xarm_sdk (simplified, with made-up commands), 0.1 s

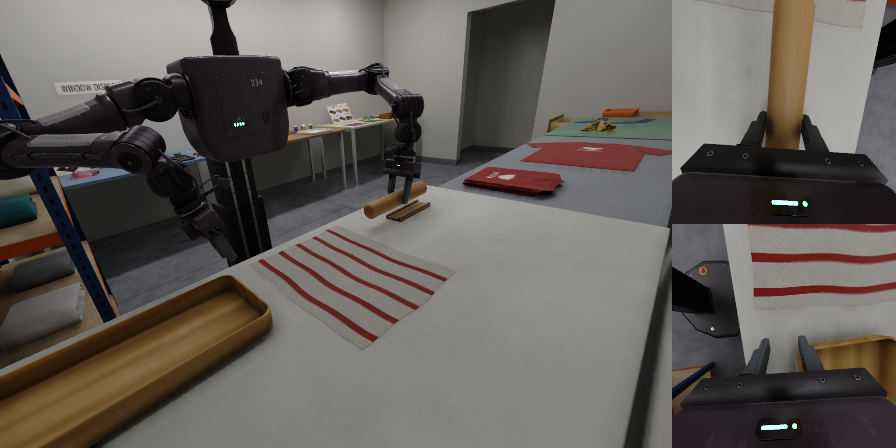R 321 -218 936, 16 30 -94, 99 0 16, 40. L 394 331 931, 1 -25 -97, -100 -3 0, 47. Base. Camera 987 -417 1273, -71 58 -40, 66 75 -8
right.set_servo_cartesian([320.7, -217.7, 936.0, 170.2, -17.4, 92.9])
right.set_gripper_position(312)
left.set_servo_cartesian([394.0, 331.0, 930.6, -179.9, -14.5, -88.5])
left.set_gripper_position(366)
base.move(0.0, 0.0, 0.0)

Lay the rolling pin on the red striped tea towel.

right.set_servo_cartesian([320.5, -208.6, 932.6, 172.1, -14.6, 92.3])
left.set_servo_cartesian([398.8, 280.1, 928.8, -179.9, -14.8, -88.7])
left.set_gripper_position(278)
base.move(0.0, -0.1, 0.0)
